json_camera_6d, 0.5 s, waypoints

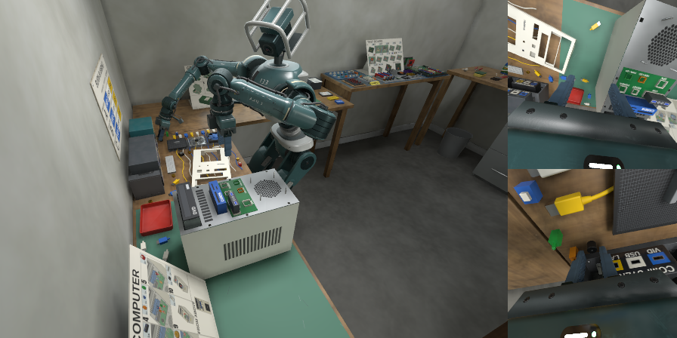R -540 -184 1435, -40 81 43, 38 57 -73, 26. L -95 -73 810, -2 79 61, 37 57 -73, 64. Base. Camera 759, 2 -80 -60
{"right": {"position": [-0.540, -0.184, 1.435], "rotation": [0.838, 0.129, 0.531, 0.376, 0.569, -0.731], "gripper": 0.026}, "left": {"position": [-0.095, -0.073, 0.810], "rotation": [0.927, -0.214, 0.307, 0.374, 0.569, -0.732], "gripper": 0.064}, "base": [0.000, 0.000, 0.000]}

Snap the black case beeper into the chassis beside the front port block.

{"right": {"position": [-0.541, -0.177, 1.440], "rotation": [0.837, 0.131, 0.531, 0.376, 0.568, -0.732], "gripper": 0.008}, "left": {"position": [-0.095, -0.073, 0.810], "rotation": [0.931, -0.206, 0.301, 0.365, 0.572, -0.735], "gripper": 0.064}, "base": [0.000, 0.000, 0.000]}
